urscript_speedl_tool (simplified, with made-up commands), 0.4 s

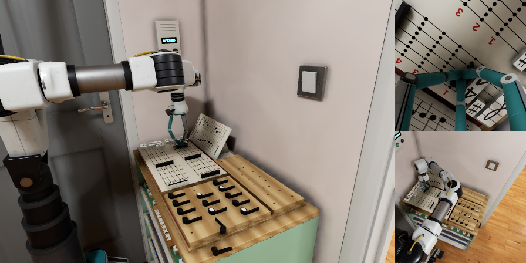R -94 415 1002, 0 100 0, -55 0 84, 0, tips 0 -3 199, 4 3 199, -4 3 199. Base. Camera 1249, -2 34 94, 100 5 0

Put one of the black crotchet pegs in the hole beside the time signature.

speedl(in_tool([0.015, -0.003, 0.031, 0.00, 0.00, -0.07]), a=5)
rq_move(229)
set_thumb([0.000, 0.000, 0.000])
set_index([0.000, 0.000, 0.000])
set_middle([0.000, 0.000, 0.000])
set_base([0.000, 0.000, 0.000])
